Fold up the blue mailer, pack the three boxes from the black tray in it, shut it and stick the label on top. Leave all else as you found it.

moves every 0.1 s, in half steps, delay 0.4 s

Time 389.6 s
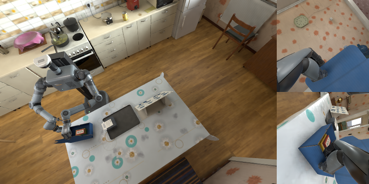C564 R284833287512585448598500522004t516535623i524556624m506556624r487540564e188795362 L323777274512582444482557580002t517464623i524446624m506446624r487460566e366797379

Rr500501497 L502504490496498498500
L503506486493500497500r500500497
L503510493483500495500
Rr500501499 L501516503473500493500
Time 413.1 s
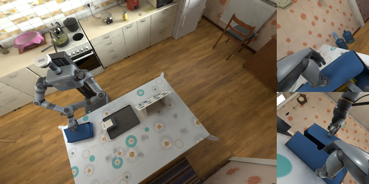C564 R299837312539567437535425444047t517515624i527579625m506579625r487540567e187805376 L312809300507596472477529593041t516485623i526429624m506426624r487460565e383781380

hold
Ri499490499
Ri499491499 Lr500500499
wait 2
L504510495496500498500
L503514499491500496500
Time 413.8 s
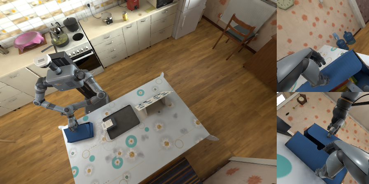C564 R299837312539567437535425444047t517515624i526578625m506579625r487540567e187804376 L312809300507595470477531592039t516483623i526429624m506426624r487459563e383782380

L501522503485500494500
L500526506481500494500
L501530509479498494500
L501530509477498493500e502514512
L499530508479500494500
R500510500 L500528506483500495500t500498500
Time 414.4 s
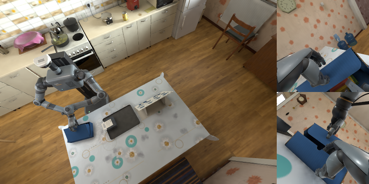C564 R299837312539567437535425444047t517515624i526578625m506579625r487540567e187805376 L312811301509593464478537590038t517482623i526429624m506426624r487459563e383783381

R500506500 L501522503486500497500
R500500500 L503516499490500498500r500500499
R498488504 L503516499493500497500t500496499i500504500m500502500
R496476509i499494499 L502516501493500497500
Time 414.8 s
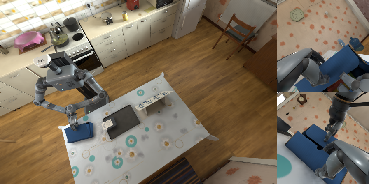C564 R299837312539567437535425444047t517515624i526578625m506579625r487540567e187805376 L311815303513585450479552583036t517480623i526428624m506426624r487459563e384786384

R489470521500500500500 L502516501491500496500
R476470533i500498500 L502518501488500497500t500495500
R457476543i500498500 L502518501488498497500
R439484540i500501500e442452526 L501516503491500496500
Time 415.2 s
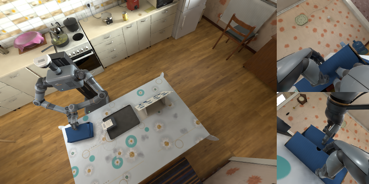C564 R299836312539567437536426443045t517515624i526575624m506578625r487540567e187804376 L311818304515581443481559578036t517480623i526428624m506426624r487459562e383788385

R424486523i500505500e437436522 L499512502494500498500
R415486507i500505500e436422519 L500510500496500498500
R408482487e441406513 L501508498t501495499r500500499
R405478472i500502500e447394509
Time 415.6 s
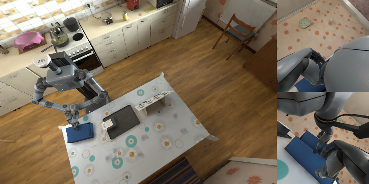C564 R294830318539567437536426443044t517515624i526572624m506578625r487540567e180800380 L311821304516576437481565573036t517480623i526428625m506427624r487459562e383790386

R404478465e459390505 Lr500500498
R412482467e470398505
R435486474e485424500 Lr500499499
R459490483
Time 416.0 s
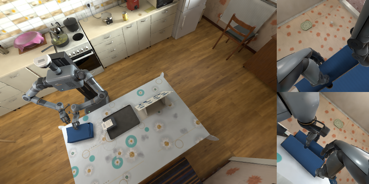C564 R279827321540567437536426443046t517515624i526577624m506578625r487540567e167784384 L311822305517573434483568571036t516480624i526428625m506427624r487459562e382791387

R480496492
hold
hold
hold
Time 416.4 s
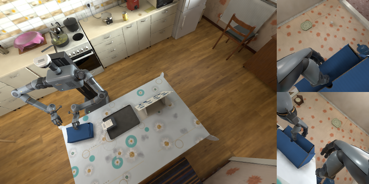C564 R258822314540567437536426443046t517515624i526578624m506578625r487540567e160762385 L311822305517573434483568571036t517480623i526428625m506427624r487459560e382791387

L501502498502500501500t500498500i500502500
L501502498504500502500t500499500i500501500m500501500
L502500496508500501500t500499500i500501500m500501500
L501498498512500503500t500499500i500501500m500501500
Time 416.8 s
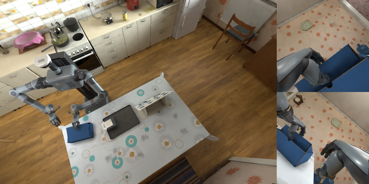C564 R255822313540567437536426443047t517515624i526578624m506578625r487540567e160759385 L311822305517573434483568571036t517480623i526428625m506427624r487458559e382791387

L501496498514500503500i500501500m500501500
L501496498516500504500m500501500e504490495
L501496498516500504500t500496500
L502496501514500503500t501494499
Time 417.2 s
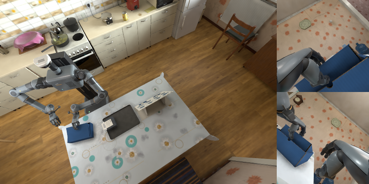C564 R255822313539567437536426443047t517515624i526578624m506578625r487540567e160759385 L311822305516575436482566573038t517482623i526427625m506427624r487458559e382791387

L502496501514500503500t501496500m500501500r500502507
L500496500514500503500r500501505
L500496500514500503500t500499500i500501500m500501500r500499500
L500496500516500504500t500501500i500499500m500500499r500499495
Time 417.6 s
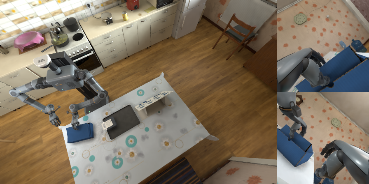C564 R255822313539567437536426443047t517515624i526578624m506578625r487540567e160759385 L311821305514582445480557580042t516484624i526426625m506426624r487458559e383789386

L502496501516500504500t500501500i500499500m500499500r500499496
L501496503516500504500t500502500i500498500m500498500
L499496502517498505500t500503500i500498500m500498500e501490492
L498496504517498505500t500506500i501493500m500495500r500500501
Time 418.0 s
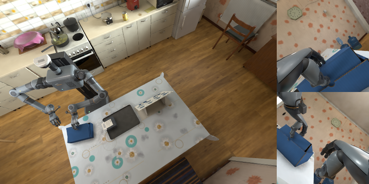C564 R255822313539567437536426443047t517515624i526578624m506578625r487540567e160759385 L311821306512588455479547586043t517485624i526425625m506425625r487458563e384788386

L499496502517500505500t500504500i501492500m500494500r500501504
L499496502516500504500t500502500m500495500r500501505
L499494502516500504500i500499500r500501504
L498494504517500505500t500503500i500498500m500497500r500501503
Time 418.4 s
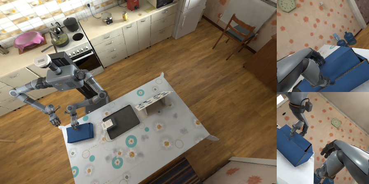C564 R255822313539567437536426443047t517515624i526578624m506578625r487540567e160759385 L311820306509594466477535591048t516487624i526422625m506422625r487458560e384787385

L498496504516500504500t500506500i500495500m500494500
L498502506512500503500
L499508508r500500501
L498514510
